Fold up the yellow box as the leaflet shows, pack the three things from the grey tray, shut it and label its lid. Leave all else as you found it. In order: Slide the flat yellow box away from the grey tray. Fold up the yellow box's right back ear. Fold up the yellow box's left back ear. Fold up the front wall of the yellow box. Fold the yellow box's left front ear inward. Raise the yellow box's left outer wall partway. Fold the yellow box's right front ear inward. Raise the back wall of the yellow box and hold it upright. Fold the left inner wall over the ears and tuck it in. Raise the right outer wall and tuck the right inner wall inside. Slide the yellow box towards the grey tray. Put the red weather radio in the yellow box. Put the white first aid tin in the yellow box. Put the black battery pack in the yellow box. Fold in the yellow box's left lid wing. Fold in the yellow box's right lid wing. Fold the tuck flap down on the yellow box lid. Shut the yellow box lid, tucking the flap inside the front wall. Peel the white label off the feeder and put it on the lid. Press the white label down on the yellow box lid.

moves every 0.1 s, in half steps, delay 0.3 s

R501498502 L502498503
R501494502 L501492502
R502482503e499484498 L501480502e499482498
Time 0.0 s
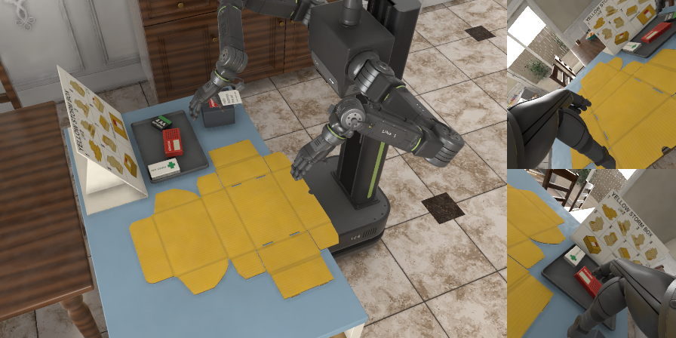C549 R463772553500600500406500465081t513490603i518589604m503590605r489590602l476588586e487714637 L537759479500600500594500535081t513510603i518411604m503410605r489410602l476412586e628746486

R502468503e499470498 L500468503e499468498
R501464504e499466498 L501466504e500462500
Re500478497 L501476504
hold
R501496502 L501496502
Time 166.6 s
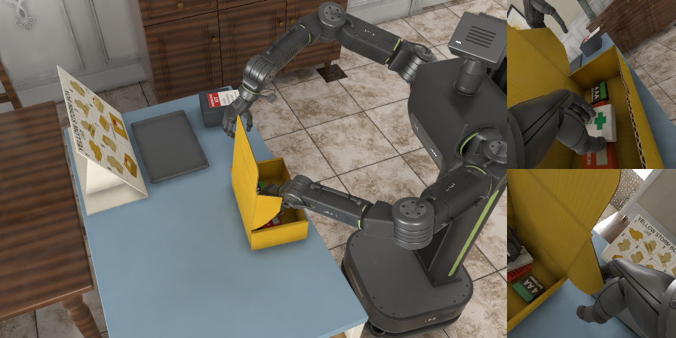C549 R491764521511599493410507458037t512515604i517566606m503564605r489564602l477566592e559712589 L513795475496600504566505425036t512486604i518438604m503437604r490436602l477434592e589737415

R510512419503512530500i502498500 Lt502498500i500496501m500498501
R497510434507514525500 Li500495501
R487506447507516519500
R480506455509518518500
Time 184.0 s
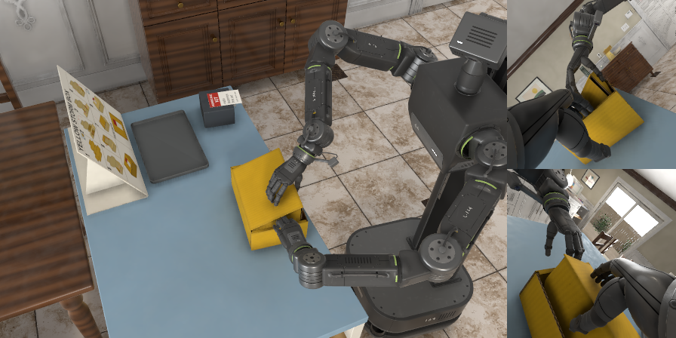C549 R521779470484597485427478436071t513497604i518581605m503580605r490579602l477579590e555711561 L522789442485587547524549416060t513497604i517425605m503424605r490424602l477424591e604754401

R529516528482500522500t497499500i500497500m501499500 Li501500501
R520524525490500510500t499498500i500498501
R507532522498500501500t500497499i500496500r500505500l501503499
R502536522504500495500i499495501m500498501r500506500
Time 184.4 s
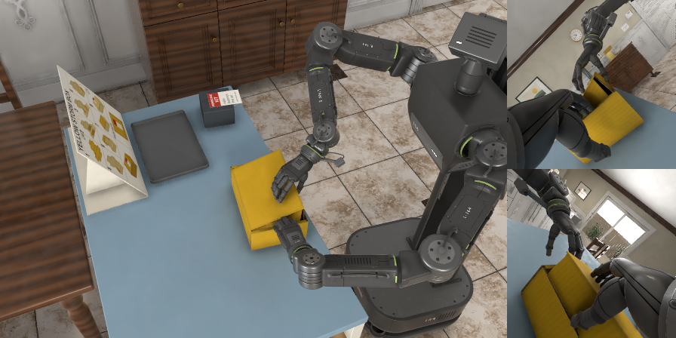C549 R525780474472593476430463439069t513501605i518584605m503581605r490576603l476577591e553716567 L522789442485587547524549416061t513497604i518424605m504424605r490424602l477424591e604754401

R497536522507500492500i499494500 Lm500518499
R495534519508500491500r500501499l500502499 Li499501500
R495528514507500492500i500496500
R496518508m499498500r500499500
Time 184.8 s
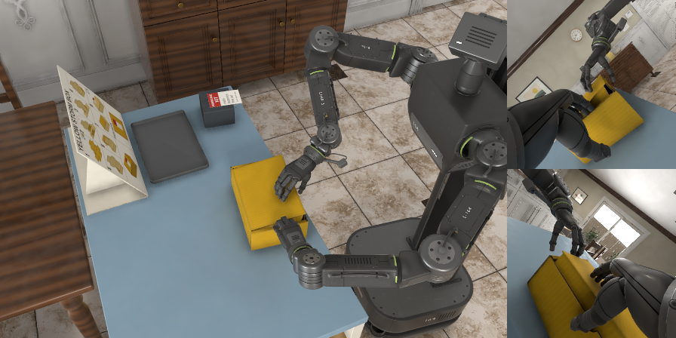C549 R526785477471592474431461440071t513498604i518582605m504582605r490581603l477580590e552722571 L522789442485587547524549416061t513497604i518424606m504424605r490424602l477424591e604754401

Ri500499500 Li500500499
Ri500500501
Rm499496500
Rm498495501
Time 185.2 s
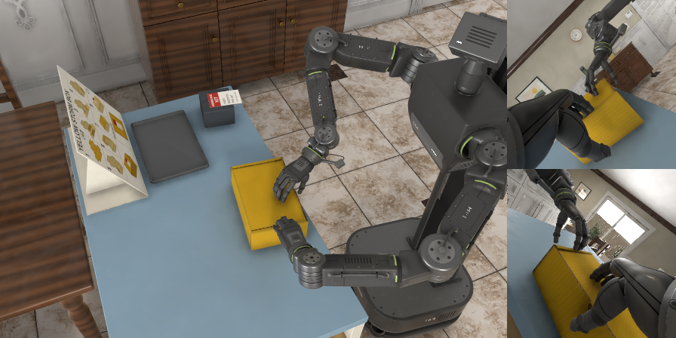C549 R526789479474594476430465438070t513498604i518579605m504583605r490581602l477582589e552723572 L522789442485587547524549416061t513497604i517424606m503424605r490424602l477424591e604754401

Ri499500500
Rm498494501
Ri500500499
hold
R498504501m499493500e501490494 Lt500496500i500505501m501510500r500503500l500503500
R502484503m499493501 Lt500491500i500511500m500503500r500509500l500508500
R509462508498502501500m499492501 L501514502t500487500i500514500m500501500r500512500l500511500
R508432529495502506500 L501492502t500488500i500502500m500501500r500512500
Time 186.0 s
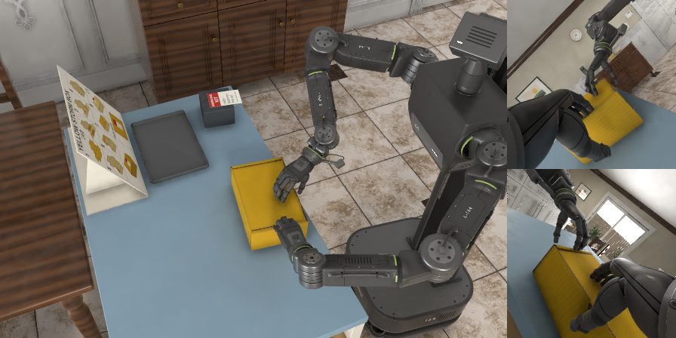C549 R526789479473593476430464438071t513498604i518580605m503583605r490581602l477582589e552724573 L522789442485587547524549416061t513497604i517424605m503424605r490424602l477424591e604754401

R502414554491504512500i500501500m500502499e524460567 L501466502492498496500t500489500i500501500l500507499
R487416581488510517500m501505499e531474592 L501446504485488494500t500497499i500505500m500503500r500495500l500493500
R477428601484514522500e538492607 L500434510478478492500t500496499i500508500m500505500r500495500l500495500
R468444613483516523500e543516614 L498440514476470488500t500495499i500509500m500506500r500497500l500497500
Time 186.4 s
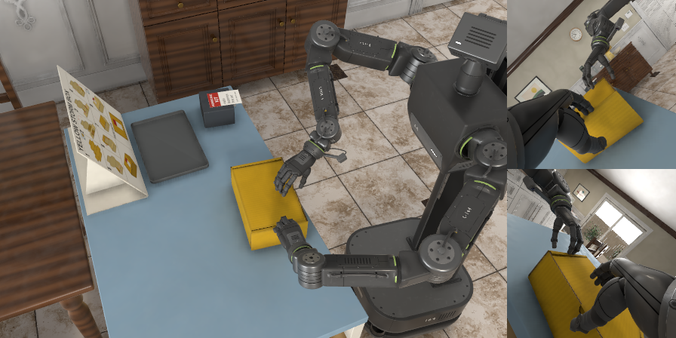C549 R526780483470592475430461440067t513498604i518580605m503576606r490581602l477582589e555718578 L522788442487588546525548416045t513483604i518427605m504424605r490438602l477437592e604753401

R462452618481516525500e549528616 L494448515476466488500t500502500i500502500m500502500r500503500
R458458619481518525500e554534610 L488456517477464487500t500500501i500504500m500505500r500505500l500504500
R460464612483518523500e556536598 L485464519476464486500i500505500m500510500r500505500l500504500
R473476579488512517500 L482470522478464484500i500505500m500512500r500505500l500504500
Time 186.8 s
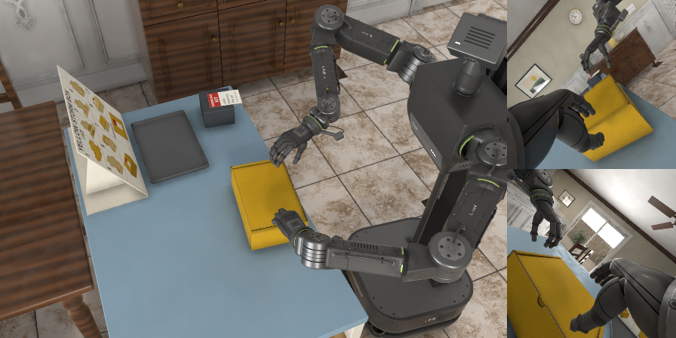C549 R522770498459586470431449449070t513498604i518581605m503580605r490581602l477582589e559717592 L522779443486593534538537415034t513478603i518434605m504429605r490434602l477432592e607746398

R487486543 L479474522478464484500t500499500i500505500m500507500r500504500l500505500
L476478521478464484500i500504500m500504500
R501498502501502502500 L475480520479464486500t500492498i500504499m500501500
L474482522479464483500t502479494i500510498m500505499e463440541
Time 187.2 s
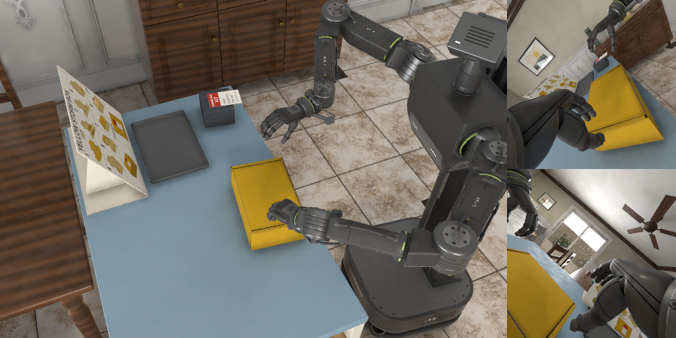C549 R515764515446577466434436460070t513498604i518581605m503580605r490581602l477582589e568722609 L519774446490598518558521421028t513480604i518439605m504439605r490440602l477437592e607736397

L476482521481466485500t500499500i500501500m499500500
L484486515487474490500t500508502i500498501m500501501
L493492508492486496500
R502500499
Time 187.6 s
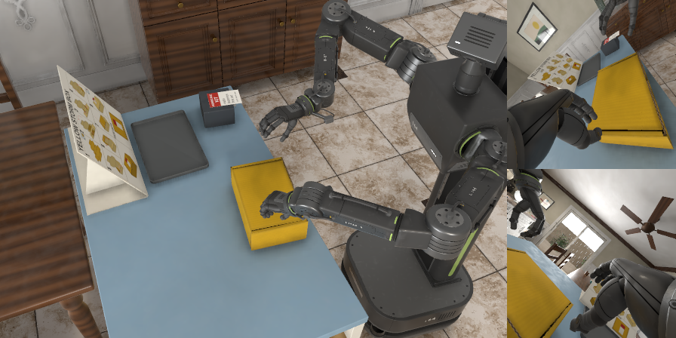C549 R515763515445577467434436460070t513498604i518581605m503580605r490581602l477582589e569723611 L514771449497600505575505434010t514467602i518447604m504443604r490442602l477440592e602727402

hold
hold
hold
hold
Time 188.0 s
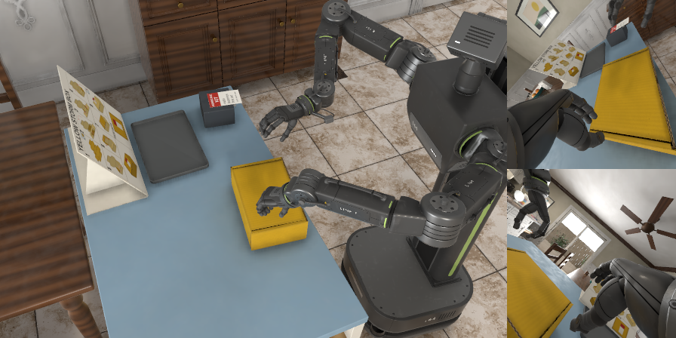C549 R515763516445577467434436461070t513498604i518581605m503580605r490581602l477582589e569723611 L513769450500600500580500440024t513479605i518443605m504442606r490442602l477440592e599721406

R503498500
R504496499
hold
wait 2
B500499500
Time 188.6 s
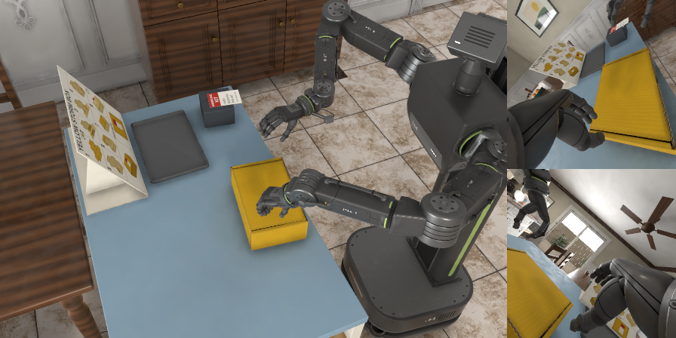C549 R515763515445577467434436461070t513498604i518581605m503580605r490581602l477582589e569723611 L513769450500600500580500440024t513479605i518443605m504443606r490442602l477440592e599721406

B500491500
L501498502 B501476500
B502461501
B502452501
B502453501
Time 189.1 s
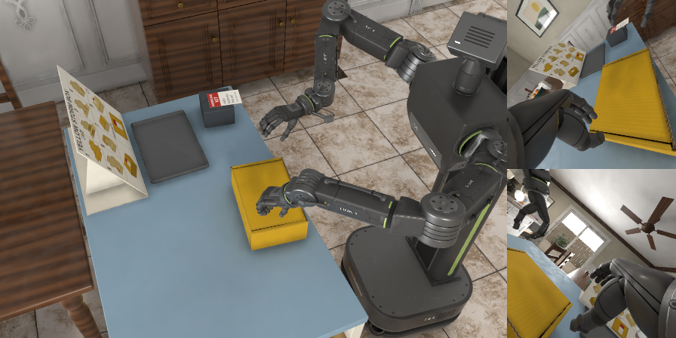C549 R515763516445577467434436460070t513498604i518581605m503580605r490581602l477582589e569723612 L512770451500600500580500440024t513479605i518443605m504443606r490442602l477440592e598721407

B502463501
B501479500
hold
hold
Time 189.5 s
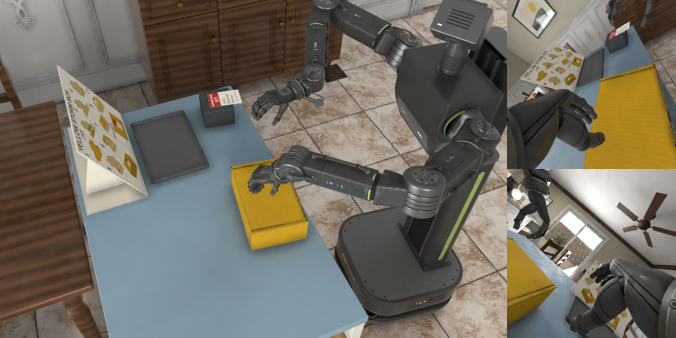C549 R509764537445576466434436461070t513498604i518581605m503580605r490581602l477582589e564723629 L507769471500600499580499440024t513479605i518443605m504443606r490442602l477440592e594721424

hold
hold
hold
hold
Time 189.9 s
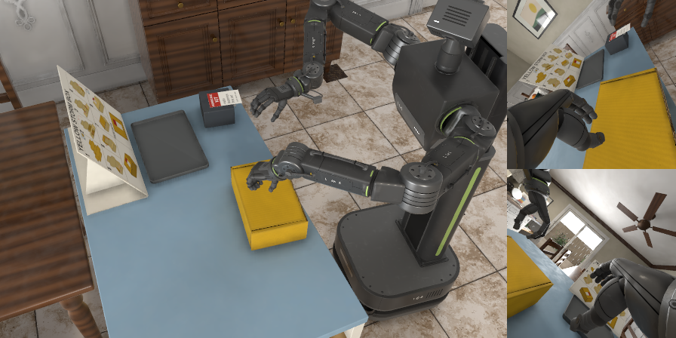C549 R509763537445577467435436460070t513498604i518581605m503580605r490581602l477582589e562723633 L506769472500600500580500441024t513479605i518443605m504443606r490442602l477440592e593721429

hold
hold
hold
hold
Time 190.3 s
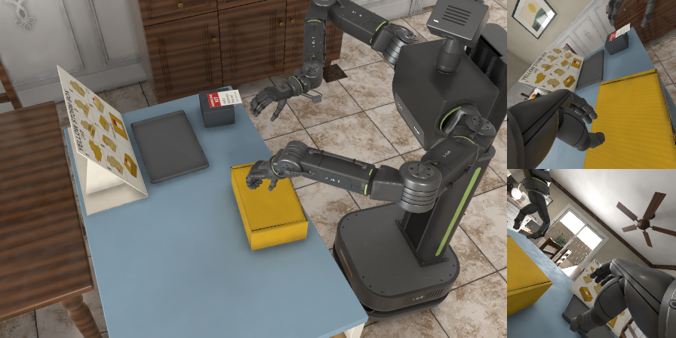C549 R508763539445577467434436460070t513498604i518581605m503580605r490581602l477582589e563723634 L506769473500600500580500440024t513479605i518443605m504443606r490442602l477440592e592721429

Rl500499501
Rm500499500
Rt500498500i499503500m500488498r500493500l500498501
Rt500495500i497506500m500469486r500474493l502481503
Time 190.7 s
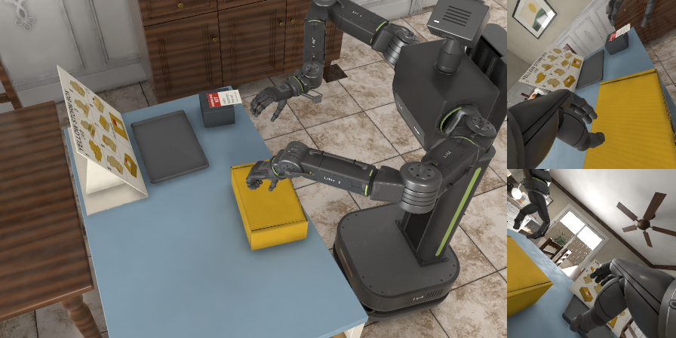C549 R508763538445577467434436460070t513498604i518581605m503580605r490581602l477582589e563723634 L506769473500600500580500440024t513479605i518443605m504443606r490442602l477440592e592721429

Rt500493499i496507499m501461467r501455470l505459492
Rt500494499i496504499m502471464r502463457l506454469
Rr502481466l503473459
Rr501497484
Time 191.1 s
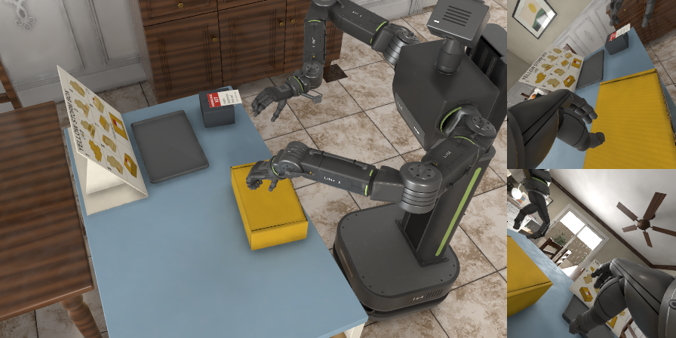C549 R508763538445577467435436460065t513494604i516586605m503557597r490562599l478569592e563723634 L506769473500600500580500440024t513479605i518443605m504443606r490442602l477440592e592721429

Rm500499495l500501489
Ri500499500r500500495l500501496
R498502524496502505500t500506501i500494501m500500497r500500496 L511498471
R491508563494506512500t500511501i500489501 L523498429
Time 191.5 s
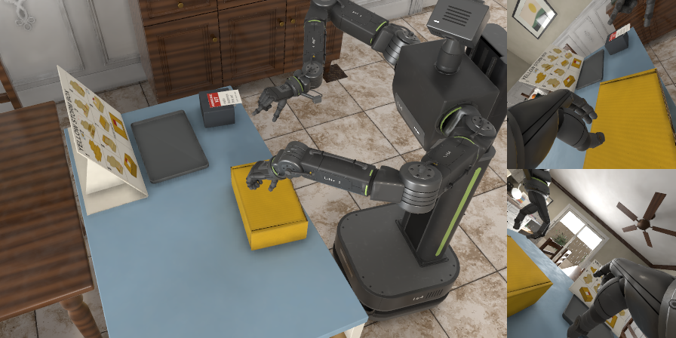C549 R508763538445577467435436460060t513490603i513588604m505537566r492534560l482532552e563723634 L506769473500600500580500440024t513479605i518443605m504443606r490442602l477440592e592721429

R486514599490508520500t500512501i500485501 L534498390
R484516616490510523500t500512500i500487500e576554575 L539498371e558516450
R482516620488510524500t500512500i500488500e579548570 L534498393500502500500
R481518619488510524500t500512500i500488500 L521498436
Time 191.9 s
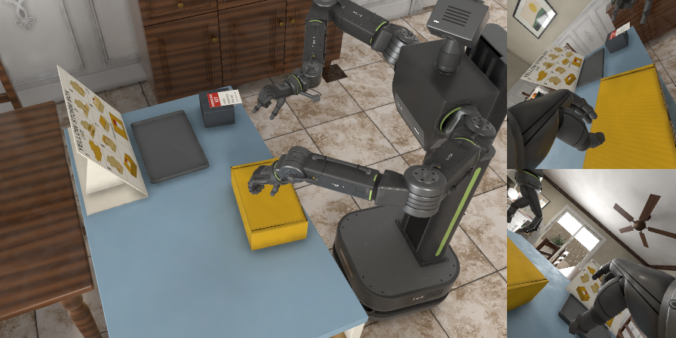C549 R507764544442574466436432463048t513497604i513580605m505537562r492534556l482533550e565725637 L508769466500600500580500440024t513479605i518443605m504443606r490442602l477440592e594722427

R479522620488510524500t500512500i500495500
R479526620488510524500t500509500i500495500
R481530619490512523500t500501499i500495499
R483534615490510523500t501512497i502482496m500500498r500500498l500500499
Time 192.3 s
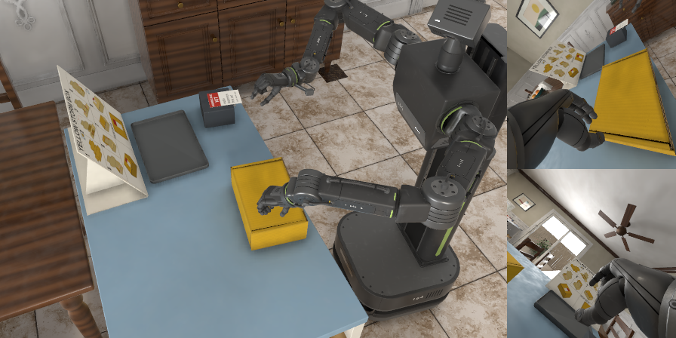C549 R503766564430562465445422472026t513512605i513564605m505537562r492534556l482533550e578734649 L513769450500600500580500440024t513479605i518443605m504443606r490442602l477440592e603724419

R483544609490510523500t500502500i500499500m500500501r500501500l500500501
R483558599492508522500t501511498i501492498m500500499r500500499l500500499
R488578575492506516500t499496501i499508502m500500501r500500501l500500501
R492598542496504511500
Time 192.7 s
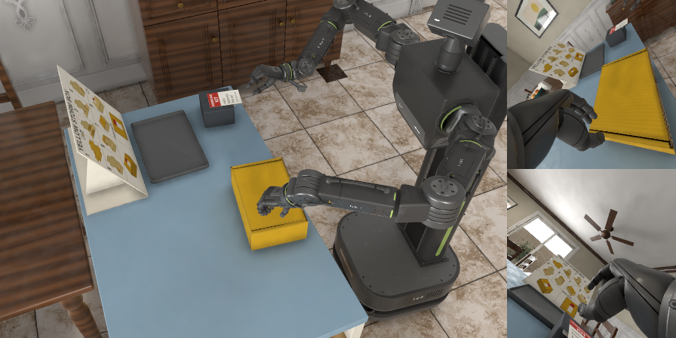C549 R499771584420550466454413480011t513521603i514552603m505537561r492534555l482533549e589739655 L513769450500600500580500440024t513479605i518443605m504443606r490442602l477440592e603724419

R498586517
R500554503
hold
hold
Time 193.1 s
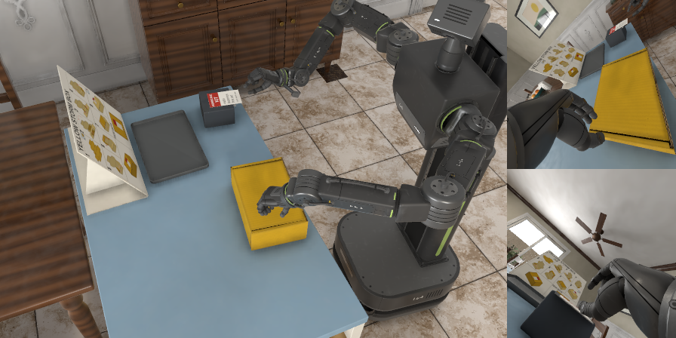C549 R496785596415541467462409485015t513520604i513558605m505537562r492534555l482533550e587742654 L513769450500600500580500440024t513479605i518443605m504443606r490442602l477440592e603724419

hold
hold
R502498499
hold
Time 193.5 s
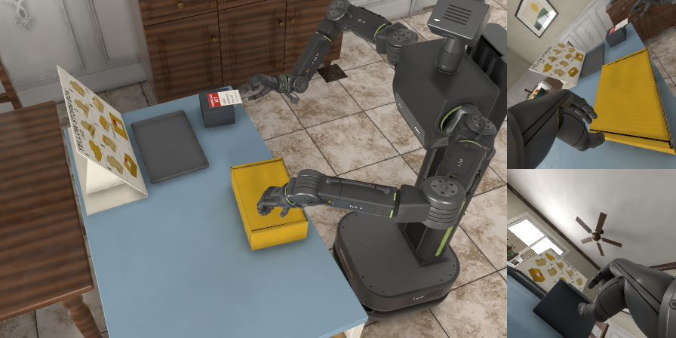C549 R496789597415540467462409486017t512519604i513560605m505537562r492534555l482533550e584744652 L513769450500600500580500440024t513479605i518443605m504443606r490442602l477440592e603724419

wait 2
R484498495
R463498491
R449498489
R449498489
R464498493
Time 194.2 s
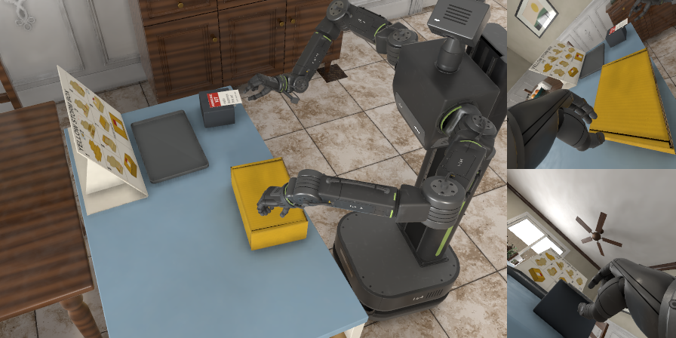C549 R495789596415541467462409486017t512519604i513560605m505537562r492534555l482533550e583744652 L513769450500600500580500440024t513479605i518443605m504443606r490442602l477440592e603724419

hold
hold
hold
hold
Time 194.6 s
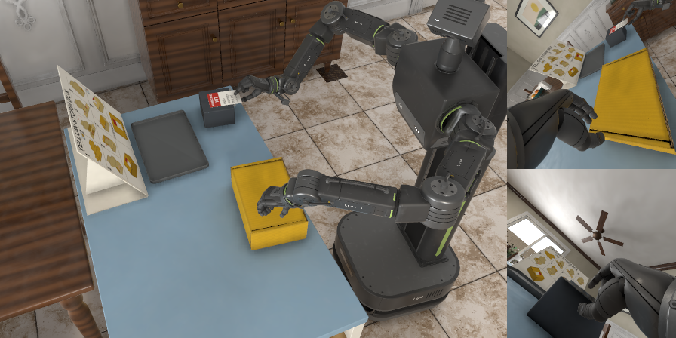C549 R487790594415541467462409485017t512519604i513560605m505537562r492534555l482533550e578746648 L513769450500600500580500440024t513479605i518443605m504443606r490442602l477440592e603724419

hold
Rt500504500i500495500
hold
Rt500504501i500494500
Rt500503500i500494500
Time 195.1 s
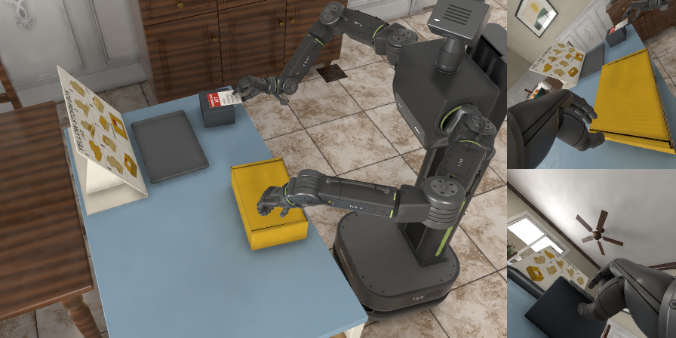C549 R486789594415541467462409486017t512519604i513560605m505537562r492534555l482533550e577746648 L513769450500600500580500440024t513479605i518443605m504443606r490442602l477440592e603724419

Rt500504500i500494500
Rt500505500i500494500
Ri501494500
Rt500504500i501494500
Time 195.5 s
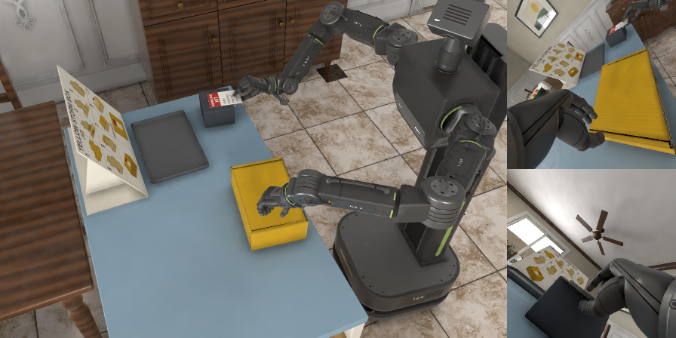C549 R486789594415541467462409486008t513523605i513552606m505537562r492534555l482533550e577746648 L513769450500600500580500440024t513479605i518443605m504443606r490442602l477440592e603724419

Rt500505500i501494499
Rt500505500i500498499
Rt500505500
Rt500505500
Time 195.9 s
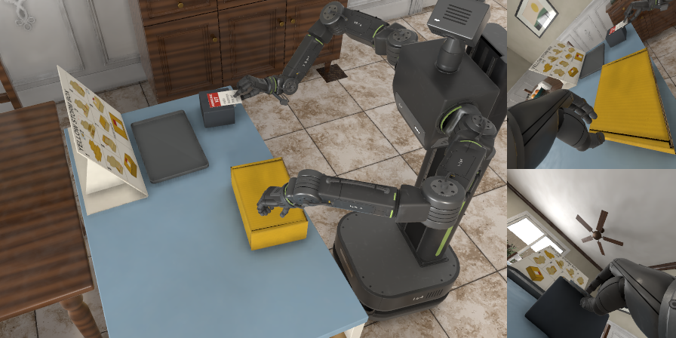C549 R486789594415541467462409486001t513528605i514547606m505537562r492534555l482533550e577746648 L513769450500600500580500440024t513479605i518443605m504443606r490442602l477440592e603724419

R506494501t500502499i501497499
R514486502t500505498i501492498m500500499r500500499l501500499
R517470502t501508497i502488496m500500497r500500497l501500498
R518450504i502490496
